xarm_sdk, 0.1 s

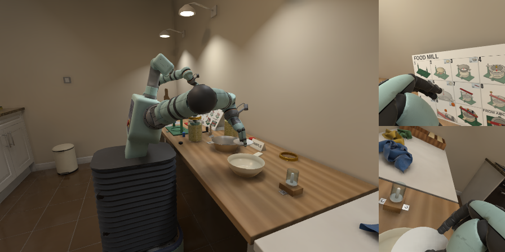R 412 -438 947, 28 -13 -95, -42 -91 0, 16, tips 13 19 104, 13 59 105, 6 38 53. L 538 312 1102, 26 -22 -94, -66 -75 -1, 81, tips 13 10 103, 18 -89 104, 3 -90 105. Base. Camera -50 -1026 1210, 33 91 -25, 94 -35 -2
right.set_servo_cartesian([411.6, -437.9, 947.3, -180.0, -17.8, -25.0])
right.set_gripper_position(173)
right.move_thumb(12.9, 19.2, 104.4)
right.move_index(12.5, 58.6, 105.2)
right.move_middle(5.5, 37.8, 53.0)
left.set_servo_cartesian([538.1, 312.4, 1101.6, -179.7, -20.1, -41.1])
left.set_gripper_position(850)
left.move_thumb(12.7, 10.3, 103.3)
left.move_index(17.8, -89.1, 104.2)
left.move_middle(3.4, -89.6, 105.2)
base.move(0.0, 0.0, 0.0)

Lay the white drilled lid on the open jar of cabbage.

right.set_servo_cartesian([432.1, -400.2, 960.5, -179.5, -17.5, -16.4])
right.set_gripper_position(13)
right.move_thumb(13.9, 30.5, 101.7)
right.move_index(14.2, 48.0, 102.7)
left.set_servo_cartesian([538.2, 312.5, 1101.5, -179.7, -20.2, -41.1])
left.move_thumb(12.7, 10.2, 103.3)
left.move_index(17.8, -89.0, 104.3)
left.move_middle(3.4, -89.4, 105.3)
base.move(0.2, 0.0, 0.0)
